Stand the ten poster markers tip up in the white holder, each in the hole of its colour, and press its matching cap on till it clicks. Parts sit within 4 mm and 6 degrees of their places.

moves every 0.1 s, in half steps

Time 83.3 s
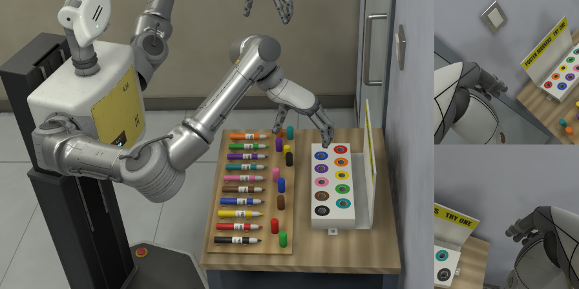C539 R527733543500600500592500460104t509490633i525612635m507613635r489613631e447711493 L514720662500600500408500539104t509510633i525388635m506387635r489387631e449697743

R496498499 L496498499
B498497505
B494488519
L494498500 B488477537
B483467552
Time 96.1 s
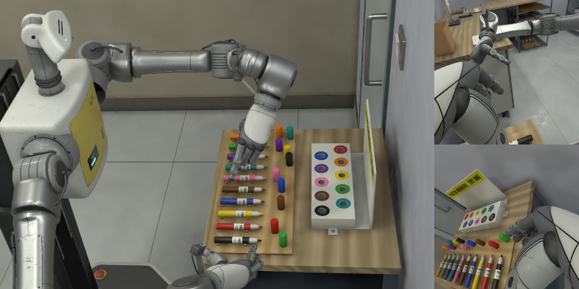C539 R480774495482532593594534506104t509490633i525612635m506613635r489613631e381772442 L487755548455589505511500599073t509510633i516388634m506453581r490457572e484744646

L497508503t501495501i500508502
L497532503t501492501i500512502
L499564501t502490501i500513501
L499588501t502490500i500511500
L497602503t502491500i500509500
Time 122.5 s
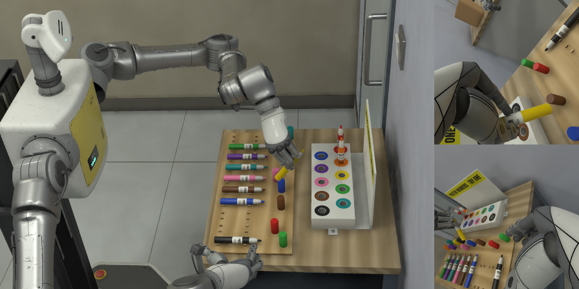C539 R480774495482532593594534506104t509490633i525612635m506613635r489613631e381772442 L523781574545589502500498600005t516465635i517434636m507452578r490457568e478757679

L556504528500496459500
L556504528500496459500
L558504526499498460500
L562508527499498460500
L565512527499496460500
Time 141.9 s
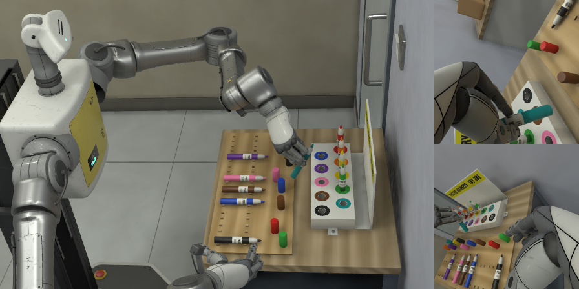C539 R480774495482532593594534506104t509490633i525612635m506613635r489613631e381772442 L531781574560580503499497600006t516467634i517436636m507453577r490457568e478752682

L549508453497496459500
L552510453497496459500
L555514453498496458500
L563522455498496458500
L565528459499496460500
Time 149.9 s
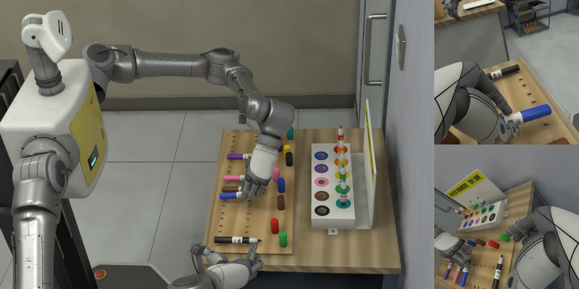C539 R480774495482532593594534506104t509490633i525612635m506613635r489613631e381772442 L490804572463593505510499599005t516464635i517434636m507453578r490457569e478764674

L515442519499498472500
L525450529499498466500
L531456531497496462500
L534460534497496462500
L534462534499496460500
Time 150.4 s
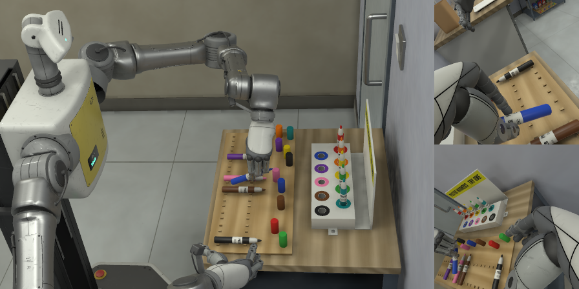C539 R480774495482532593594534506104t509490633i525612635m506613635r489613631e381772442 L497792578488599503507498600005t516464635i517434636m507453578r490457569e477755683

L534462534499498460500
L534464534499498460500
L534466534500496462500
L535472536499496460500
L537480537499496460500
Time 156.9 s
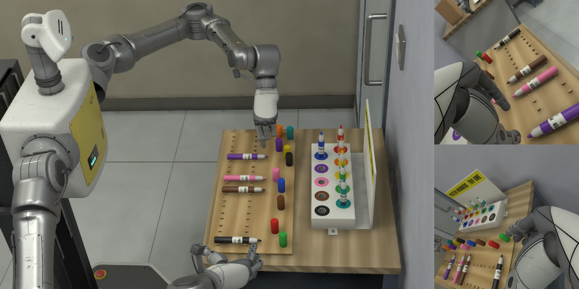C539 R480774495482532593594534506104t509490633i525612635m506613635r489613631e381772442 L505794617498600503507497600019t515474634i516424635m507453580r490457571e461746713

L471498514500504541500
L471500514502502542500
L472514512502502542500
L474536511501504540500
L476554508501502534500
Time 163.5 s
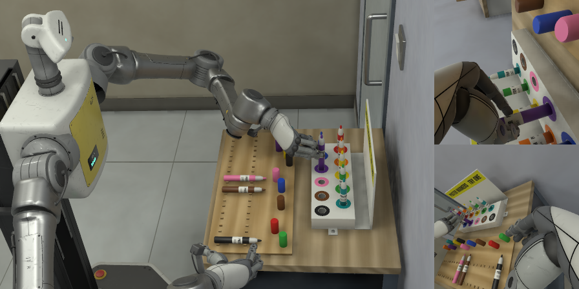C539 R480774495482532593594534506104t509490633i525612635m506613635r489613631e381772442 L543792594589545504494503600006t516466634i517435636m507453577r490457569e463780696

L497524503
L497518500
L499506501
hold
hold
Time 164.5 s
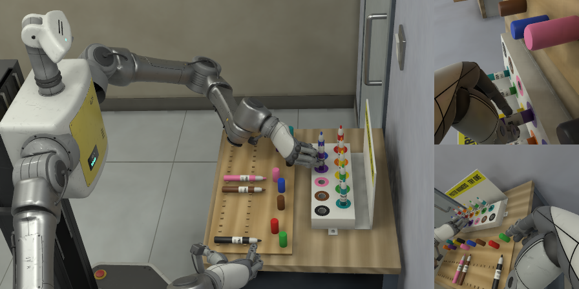C539 R480774495482532593594534506104t509490633i525612635m506613635r489613631e381772442 L543799594589545503495504600007t516467634i517434635m507453577r490457569e460786695

L499504501t500501500i500498500
Lt500503500i500497500
L494496503t499506500i499492500m500500501r500500501
L475484501500500508500t499507500i499491500m500500502r500500502
L455470499501502520500t499504500i499494500
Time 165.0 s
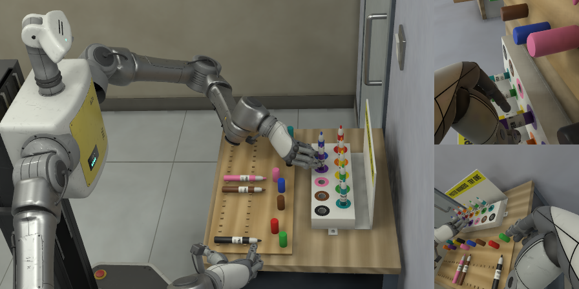C539 R480774495482532593594534506104t509490633i525612635m506613635r489613631e381772442 L540798594587548503495504600018t514474635i516426635m507453579r490457570e460785696

L441462499501504531500t500501500m500500502
L436464501501504537500r500500501
L442474503503504541500e525414518
L452486505502504542500
L459492506502504542500
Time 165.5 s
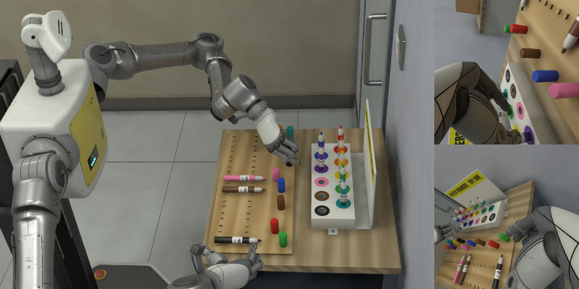C539 R480774495482532593594534506104t509490633i525612635m506613635r489613631e381772442 L525793594568574501497501600019t514474634i516425635m507453580r490457571e465767701

L462494506502504542500
L463494504503504544500
L463494504503504544500
L466494504502504542500
L466496504502506542500
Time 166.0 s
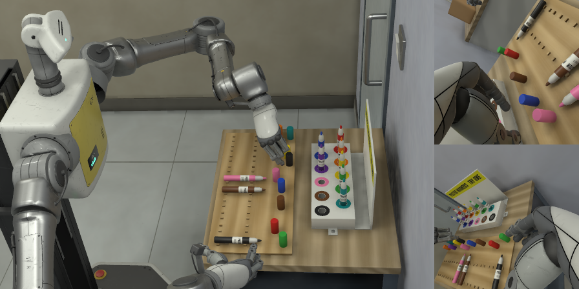C539 R480774495482532593594534506104t509490633i525612635m506613635r489613631e381772442 L515793595537593501501498600019t514474634i516425635m507453580r490457571e468753701

L466496504500504544500
L466496504502504542500
L466496504500504541500
L463498504502504542500
L465498506502504542500
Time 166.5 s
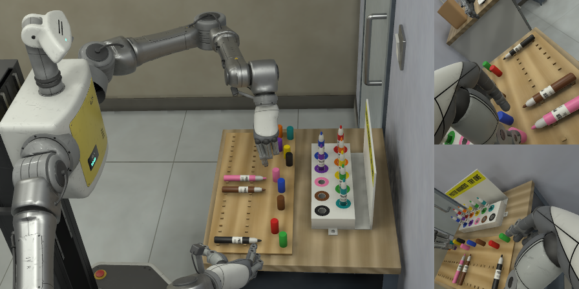C539 R480774495482532593594534506104t509490633i525612635m506613635r489613631e381772442 L505793595502600502505498600019t514474634i516425635m507453580r490457571e470748699

L466498504502504542500
L465500503502506542500
L465504503500504541500
L466524504501504540500
L469546504503504538500
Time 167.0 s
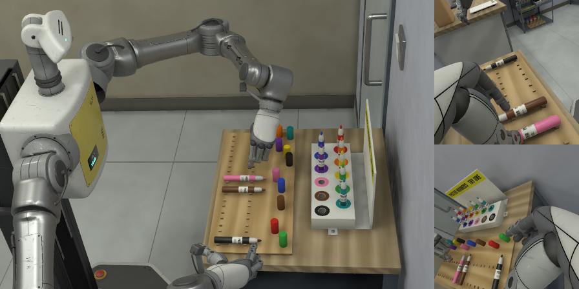C539 R480774495482532593594534506104t509490633i525612635m506613635r489613631e381772442 L495797596467594503510500600019t514474634i516425635m507453580r490457571e472751695

L476558502502504530500e506538476
L483556503501502520500
L490534505500500511500
L494512503
L499498501500500500500
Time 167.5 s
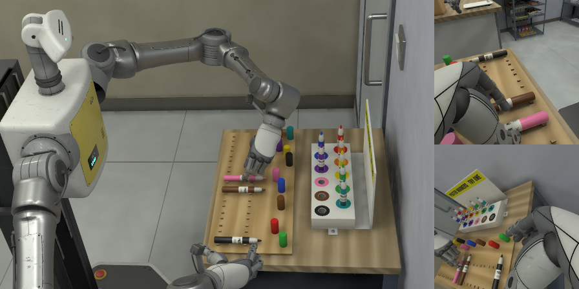C539 R480774495482532593594534506104t509490633i525612635m506613635r489613631e381772442 L492806596454589505511500599019t514474634i516425635m507453580r490457571e473758692

hold
L499500501t500497500i500502500
L500514503t501494500i500505500
L500526503500502500500t501494500i500505500
L500528503t501495500i500505500
L500522503t501495500i501505500
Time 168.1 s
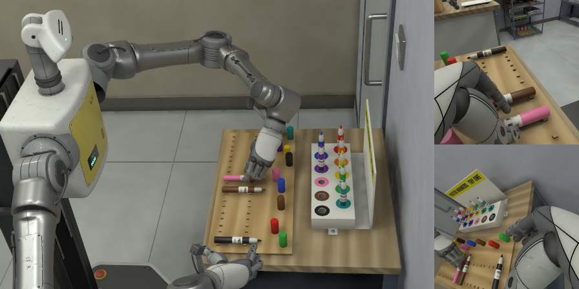C539 R480774495482532593594534506104t509490633i525612635m506613635r489613631e381772442 L492810596454589505512500599010t516468634i516430636m507453580r490457571e473760691

L499512501500500497500t501495500i501505500
L499502501t501495500i501505500
Lt500499500i500501500
Lt500498499i500502499m500500499r500500499
Lm500500498r500500498
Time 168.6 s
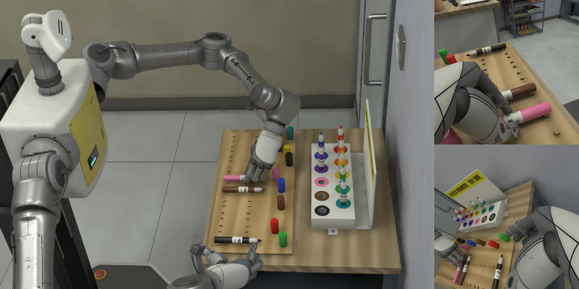C539 R480774495482532593594534506104t509490633i525612635m506613635r489613631e381772442 L492812596456589505512500599005t516464635i517433636m507453580r490457571e472761691

Lt500496499i500504499
Lm500500498
Lr500500499
hold
hold
L497490503
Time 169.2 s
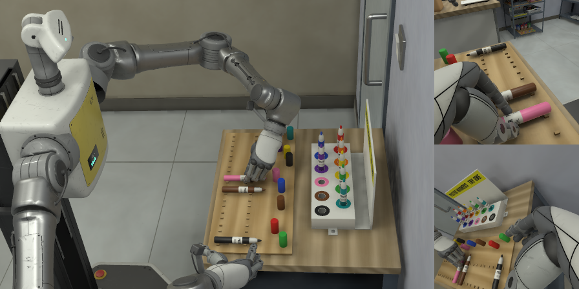C539 R480774495482532593594534506104t509490633i525612635m506613635r489613631e381772442 L492812596456589505512500599005t516464635i517434636m507453577r490457569e472761691

L497482503498500496500
L496468502500498492500
L496458502500498489500
L499446501499498483500
L503440500499498477500e501456514
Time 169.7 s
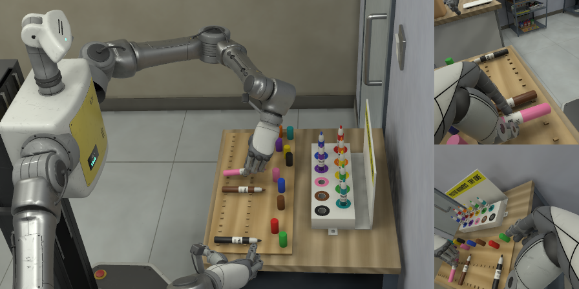C539 R480774495482532593594534506104t509490633i525612635m506613635r489613631e381772442 L493804596463593505511499599005t516464635i517434636m507453577r490457569e472756694

L513442495499498472500e502456510
L522450491499498466500e502460507
L528458491499496463500
L529460489497496462500
L528464491497496462500
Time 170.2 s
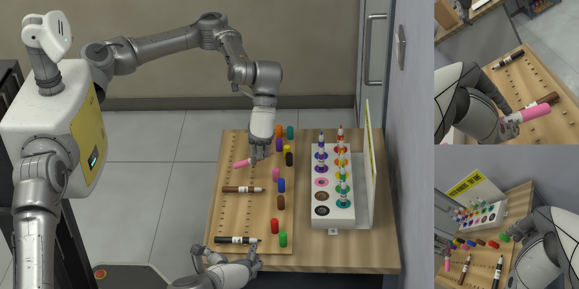C539 R480774495482532593594534506104t509490633i525612635m506613635r489613631e381772442 L500791594491600503508498600005t516464635i517434636m507453577r490457569e472746697

L528464491499496460500
L529464489499496460500
L531466488497496459500
L531472488497496459500
L531480488499496460500
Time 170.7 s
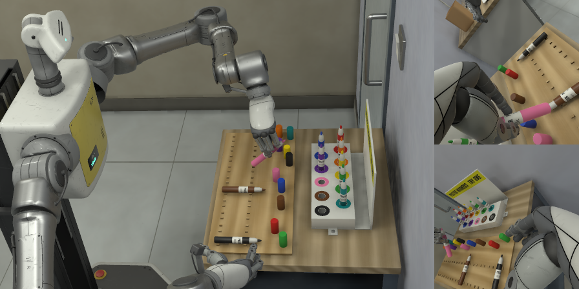C539 R480774495482532593594534506104t509490633i525612635m506613635r489613631e381772442 L510783590526596502503497600005t516464635i517434636m507453577r490457569e472742697

L532488489499498460500
L534494487499498460500
L534500487499496460500
L535504486497496459500
L536506487497496459500t499497499
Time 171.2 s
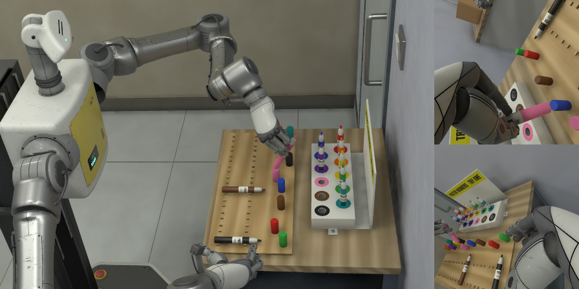C539 R480774495482532593594534506104t509490633i525612635m506613635r489613631e381772442 L520781586557582502499498600005t516464635i517434636m507453577r490457569e473749695

L538506489499496460500t499497499
L542510487499496460500t499497499
L546514486497496459500t499497499
L557520485497496459500t499496499
L565528486499496460500t499496499
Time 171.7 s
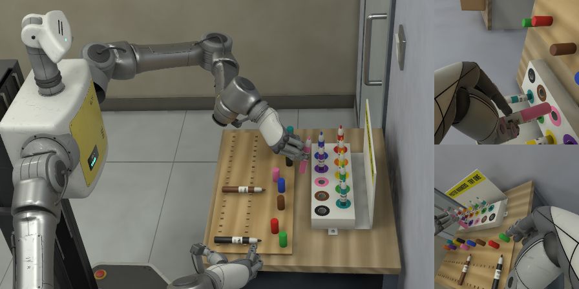C539 R480774495482532593594534506104t509490633i525612635m506613635r489613631e381772442 L531782583579561503496500600005t516464634i517434636m507453577r490457569e472764690

L553536490500498470500t499496499
L532540495499498480500t499497499
L514528499t499497499
L503512503500500494500t499497499
Lt499496499
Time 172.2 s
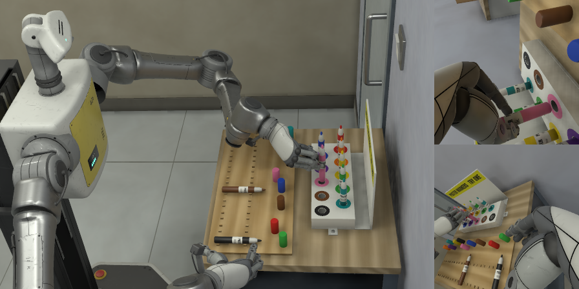C539 R480774495482532593594534506104t509490633i525612635m506613635r489613631e381772442 L542789580589545504494502600005t516464634i517434636m507453577r490457569e470775686

Lt499496499
L499500501t499496499
Lt499497499
L499502501501500501500t499497499
L497506503504500501500t499497499
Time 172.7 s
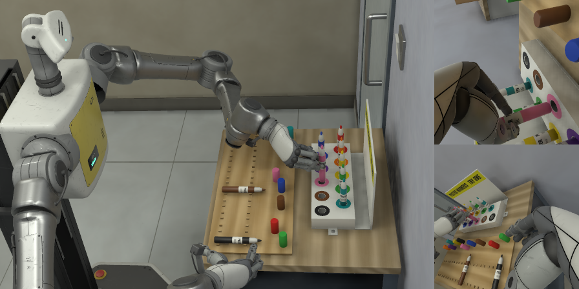C539 R480774495482532593594534506104t509490633i525612635m506613635r489613631e381772442 L542789580589545504494501600005t516464634i517434636m507453577r490457569e470775686

L497508503t499496499
L497510503t499496499
L499516501t499497499e500502497
L499524501t499497499e497510497
L497522503t499497499e496514496
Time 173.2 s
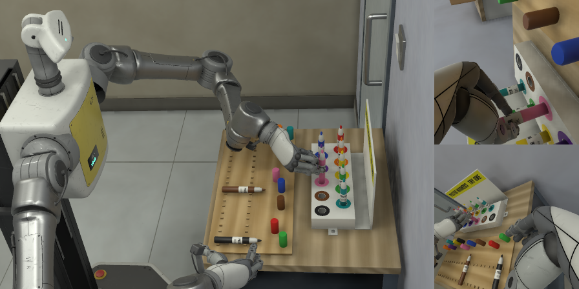C539 R480774495482532593594534506104t509490633i525612635m506613635r489613631e381772442 L542794580589545505494499600005t516464634i517434636m507453577r490457569e470776685

Lt499496500e496512496
hold
hold
L499498501t499496499
L499504501t499498500i500502500
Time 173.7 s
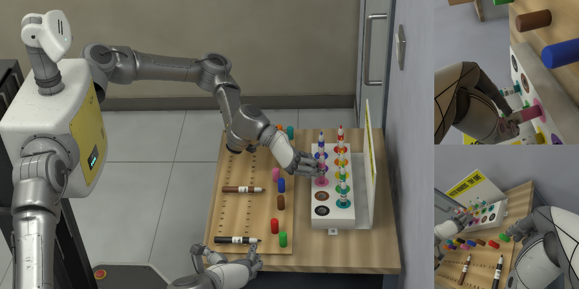C539 R480774495482532593594534506104t509490633i525612635m506613635r489613631e381772442 L541795580589545505494499600005t516464635i517434636m507453577r490457569e469777685

L499512501501500499500t500501500i500501500
L496518502i500499500
L496516502
L497512503t500501500i500498500
hold
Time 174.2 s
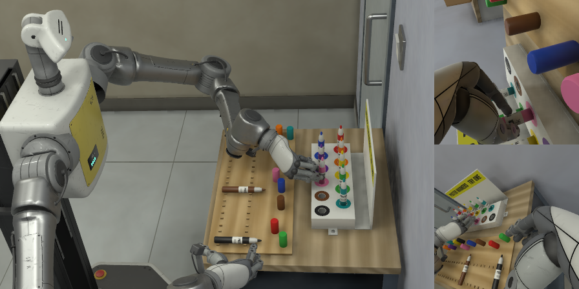C539 R480774495482532593594534506104t509490633i525612635m506613635r489613631e381772442 L541799580589544506494499600006t516466635i517433636m507453577r490457569e468780685

L499502501t499505500i499495500
Lt499508499i500492499m500500502r500500501
L486490501500500506500r500500502
L466476501501500514500i500497500m499500502
L448464500501502525500
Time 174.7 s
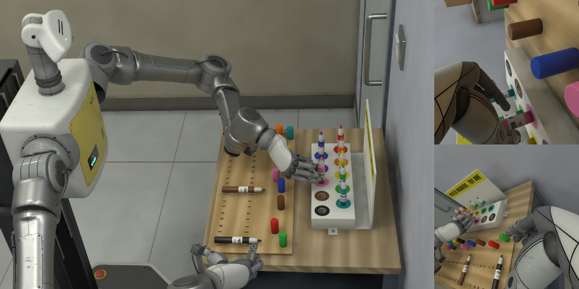C539 R480774495482532593594534506104t509490633i525612635m506613635r489613631e381772442 L538798580587548506494498600019t515474634i517425635m507453579r490457570e469778685

L435462500501504534500r500500501
L436466501501504540500m500500501
L448480503500502541500
L459490506502502542500
L463494507500502544500
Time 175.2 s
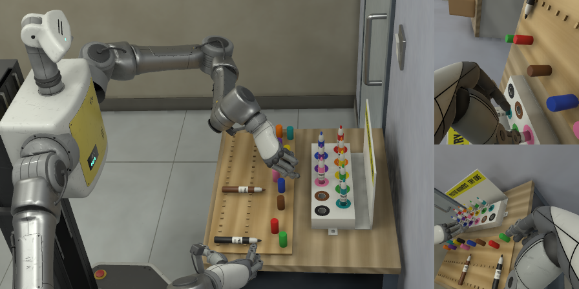C539 R480774495482532593594534506104t509490633i525612635m506613635r489613631e381772442 L525793580571571504498497600019t515474634i517425636m507453580r490457571e473763688

L463494507500504544500
L463494507499504543500
L466494507500504541500
L466496507502502542500
L466496507502502542500
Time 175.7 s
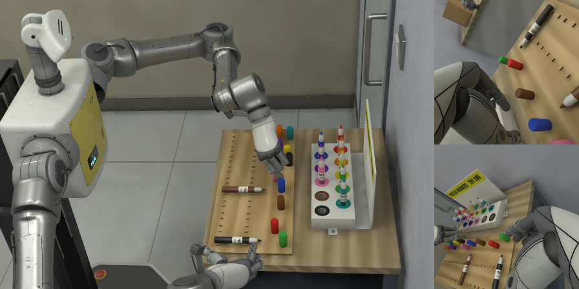C539 R480774495482532593594534506104t509490633i525612635m506613635r489613631e381772442 L514793581537593503503496600019t515474634i517425636m507453580r490457571e475752689

L465496506499502543500
L466496507499504543500
L466498507502504542500
L468498505502504542500
L468500505500502541500
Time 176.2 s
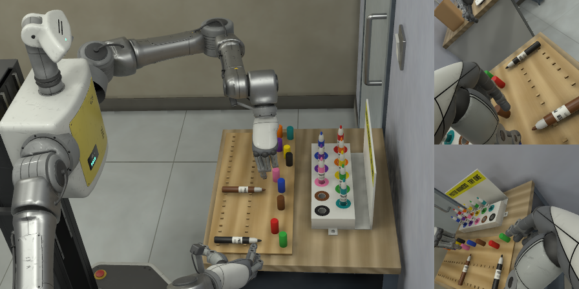C539 R480774495482532593594534506104t509490633i525612635m506613635r489613631e381772442 L504794583502600503507497600019t515474634i517425636m507453580r490457571e476748688

L466500507500502541500
L463502507502502542500
L465514506500504541500e505518483
L468536505501504540500
L473554505501502534500
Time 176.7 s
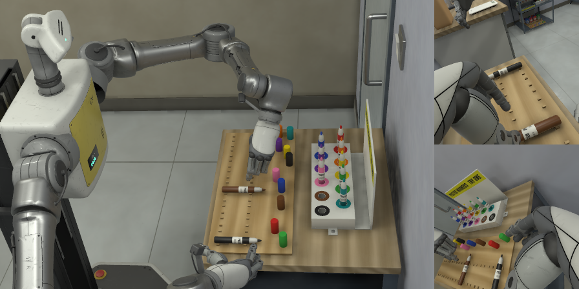C539 R480774495482532593594534506104t509490633i525612635m506613635r489613631e381772442 L494797584467594504510499599019t515474634i517425636m507453580r490457571e477752685

L479558505501502525500
L487546505499500516500
L493522502
hold
hold
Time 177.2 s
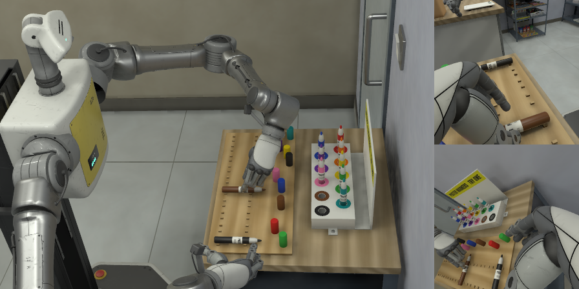C539 R480774495482532593594534506104t509490633i525612635m506613635r489613631e381772442 L491806584455589504511501599019t515474634i517425636m507453580r490457571e476759683

hold
L499514504501502501500t501497500i500504500
L500528506t501495500i500505500
L500530503i500506500
L499522501t501496500i500506500
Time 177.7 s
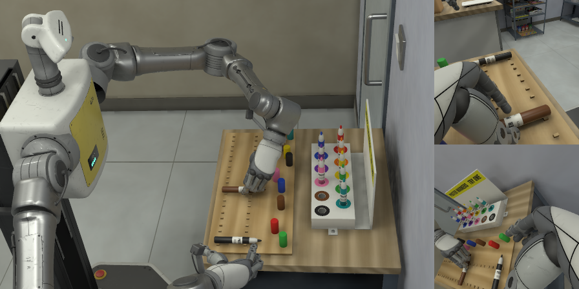C539 R480774495482532593594534506104t509490633i525612635m506613635r489613631e381772442 L491810584454589505512500599012t515470634i517429636m507453580r490457571e476762682

L497512503t500497500i500506500
Lt500497500i500506500
Lt500497500
Lt501496500i500501499
hold
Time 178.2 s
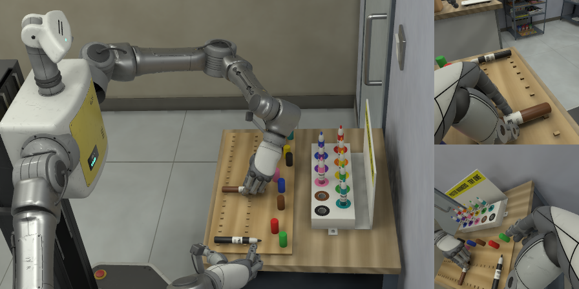C539 R480774495482532593594534506104t509490633i525612635m506613635r489613631e381772442 L491812584454589505512500599006t516465634i517434636m507453580r490457571e476763682

Lt500499500i501505499
Li501506499m500500498r500500499
L499498501r500500498
Lm500500498
Lm500500498
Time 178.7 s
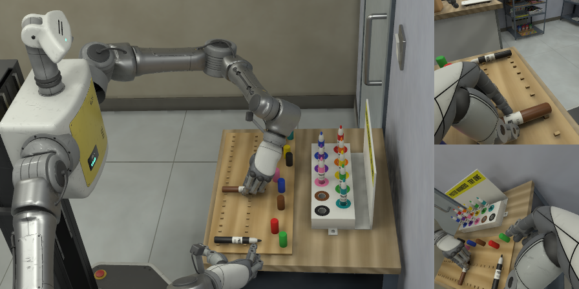C539 R480774495482532593594534506104t509490633i525612635m506613635r489613631e381772442 L491812584454589505512500599006t516466634i517435636m507453578r490457569e476763682

Lt500498499r500499499
L497490503500500497500
L497480503500500494500
L497468503500500492500
L496458502500498489500e504468507
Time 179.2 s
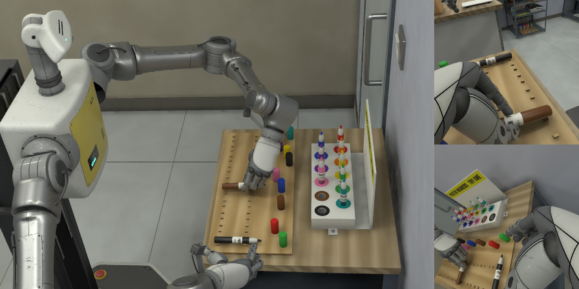C539 R480774495482532593594534506104t509490633i525612635m506613635r489613631e381772442 L491808584458591505511499599006t516467634i517436636m507453577r490456569e476761683

L499446501499498483500
L504438498499498477500
L513444495499498472500
L522450491499496466500
L525458488497496462500
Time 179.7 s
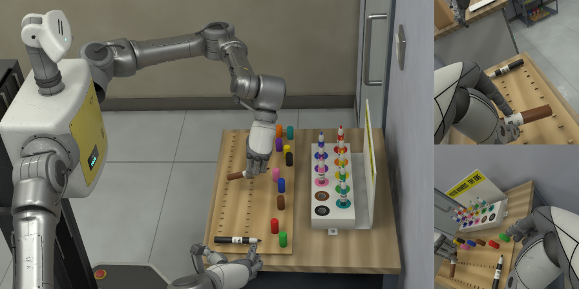C539 R480774495482532593594534506104t509490633i525612635m506613635r489613631e381772442 L495794583481598504508498600006t516467634i517436636m507453577r490456569e476750687

L528460488499496460500
L528462488499498460500
L529462486499498460500
L528464488499496460500
L529466486496496461500
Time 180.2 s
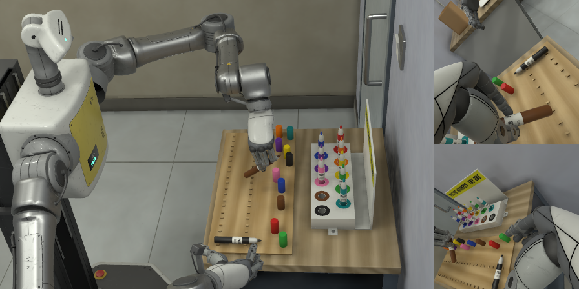C539 R480774495482532593594534506104t509490633i525612635m506613635r489613631e381772442 L504786579512599503505496600006t516467634i517436636m507453577r490456569e477743687

L531472488496496461500
L531480488499498460500
L532488486499496460500
L533494485499496460500
L535500486499496460500
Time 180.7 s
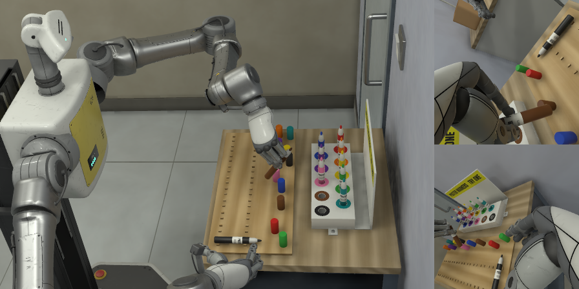C539 R480774495482532593594534506104t509490633i525612635m506613635r489613631e381772442 L514781575545589502500497600006t516467634i517436636m507453577r490456569e478745685

L535502486497498459500
L535506486497498459500
L536506485497496459500e502542480
L542510484500496459500e502546474
L548514484500496459500e499556475
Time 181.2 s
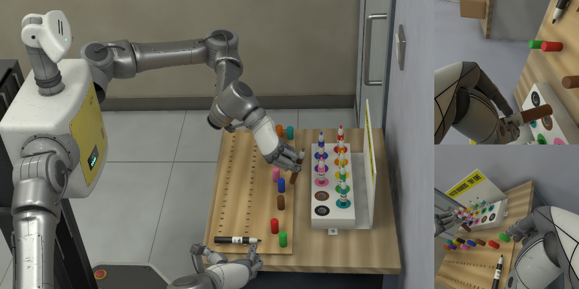C539 R480774495482532593594534506104t509490633i525612635m506613635r489613631e381772442 L527782570575566503497499600006t516467634i517436636m507453577r490456569e478754680

L559522484499496460500
L565528484497496462500
L552536488499498469500
L532540495499498480500
L514528499500500489500
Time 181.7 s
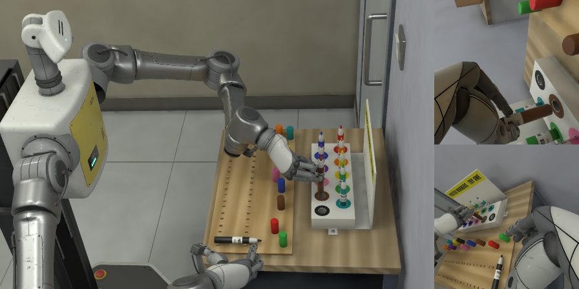C539 R480774495482532593594534506104t509490633i525612635m506613635r489613631e381772442 L540789566589546505494501600006t516467634i517436636m507453577r490456569e476769674

hold
hold
hold
L500502500499500501500
L500506500
L500510500
